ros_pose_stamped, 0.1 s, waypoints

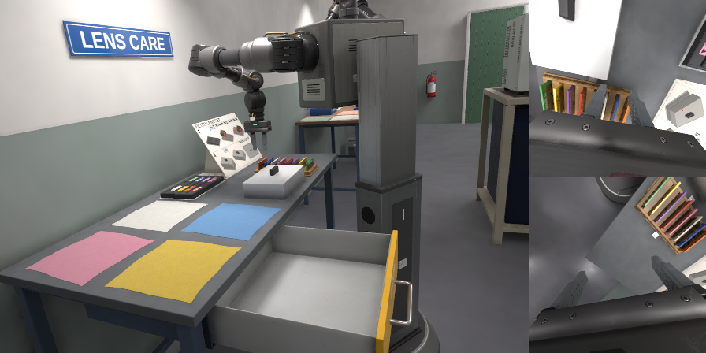R 463 -172 1125, 0 -1 -100, 1 100 -1, 110. L 425 190 985, 0 0 -100, 82 57 0, 39. Base. Camera -895 945 1288, 83 -48 -28, -52 -85 -10
right_pose: {position: {x: 0.4627, y: -0.1723, z: 1.1249}, orientation: {x: -0.004, y: -1.000, z: 0.003, w: 0.000}}
right_gripper: {position: 0.1100}
left_pose: {position: {x: 0.4251, y: 0.1903, z: 0.9854}, orientation: {x: -0.462, y: -0.887, z: -0.001, w: 0.001}}
left_gripper: {position: 0.0387}
base: {forward: 0.0000, left: 0.0000, turn_left: 0.000}

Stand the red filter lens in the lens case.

right_pose: {position: {x: 0.4632, y: -0.1720, z: 1.1242}, orientation: {x: 0.000, y: -1.000, z: 0.000, w: 0.000}}
left_pose: {position: {x: 0.4249, y: 0.1434, z: 0.9820}, orientation: {x: -0.458, y: -0.889, z: 0.005, w: -0.002}}
